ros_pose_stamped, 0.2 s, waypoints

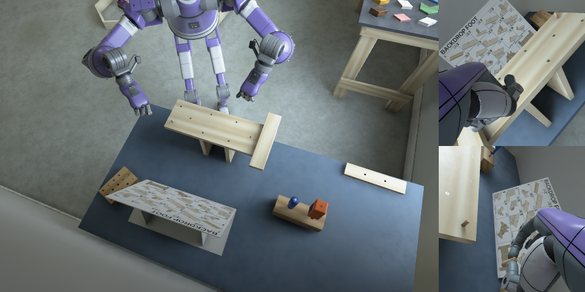R 561 -248 265, 15 -18 -97, 86 51 4, 0, tips 18 36 106, 21 54 108, 7 45 63, -10 43 56. L 568 169 252, 0 1 -100, -66 75 1, 0, tips 41 -82 87, 21 -43 64, 5 -40 64, -10 -37 59. Base. Camera 1183 28 1194, -42 -1 -91, 16 98 -8
right_pose: {position: {x: 0.5609, y: -0.2485, z: 0.2649}, orientation: {x: 0.493, y: 0.862, z: -0.042, w: 0.109}}
right_gripper: {position: 0.0000}
right_thumb: {thumb_x: 0.0176, thumb_y: 0.0360, thumb_z: 0.1058}
right_index: {index_x: 0.0207, index_y: 0.0539, index_z: 0.1076}
right_middle: {middle_x: 0.0068, middle_y: 0.0447, middle_z: 0.0628}
right_ring: {ring_x: -0.0099, ring_y: 0.0433, ring_z: 0.0558}
left_pose: {position: {x: 0.5676, y: 0.1693, z: 0.2518}, orientation: {x: -0.351, y: 0.936, z: 0.007, w: 0.001}}
left_gripper: {position: 0.0000}
left_thumb: {thumb_x: 0.0413, thumb_y: -0.0816, thumb_z: 0.0870}
left_index: {index_x: 0.0207, index_y: -0.0432, index_z: 0.0636}
left_middle: {middle_x: 0.0054, middle_y: -0.0399, middle_z: 0.0636}
left_ring: {ring_x: -0.0101, ring_y: -0.0373, ring_z: 0.0588}
base: {forward: 0.0000, left: 0.0000, turn_left: 0.000}

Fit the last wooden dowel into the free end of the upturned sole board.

right_pose: {position: {x: 0.5432, y: -0.2029, z: 0.2634}, orientation: {x: 0.433, y: 0.894, z: -0.025, w: 0.112}}
right_thumb: {thumb_x: 0.0181, thumb_y: 0.0413, thumb_z: 0.1033}
right_index: {index_x: 0.0203, index_y: 0.0481, index_z: 0.1043}
right_middle: {middle_x: 0.0068, middle_y: 0.0447, middle_z: 0.0627}
right_ring: {ring_x: -0.0098, ring_y: 0.0429, ring_z: 0.0558}
left_pose: {position: {x: 0.5677, y: 0.1693, z: 0.2517}, orientation: {x: -0.351, y: 0.936, z: 0.007, w: 0.001}}
left_thumb: {thumb_x: 0.0404, thumb_y: -0.0836, thumb_z: 0.0852}
left_index: {index_x: 0.0210, index_y: -0.0416, index_z: 0.0636}
left_middle: {middle_x: 0.0054, middle_y: -0.0408, middle_z: 0.0640}
left_ring: {ring_x: -0.0101, ring_y: -0.0373, ring_z: 0.0587}
base: {forward: 0.0001, left: -0.0001, turn_left: 0.000}
